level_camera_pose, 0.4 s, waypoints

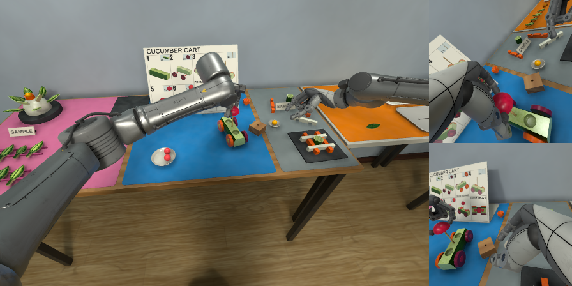R 282 419 584, -70 71 -6, -9 0 100, 17, tips 15 28 134, 17 74 135, 7 47 81, -11 44 71. L 72 430 604, 9 100 0, -42 4 -91, 25, tips 15 -21 122, 17 -77 124, 7 -48 70, -11 -46 62. Base. Camera 556, 0 71 71, 100 0 0
R571605396430571494491500600017t500500500i500500500m500500500r500500500 L518608401509600500458504409025t500500500i500500500m500500500r500500500 B500500500

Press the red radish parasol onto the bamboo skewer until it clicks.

R571605396430571494491500600016 L518610401508600499458503409009t504471492i505527488m500499499r500500499
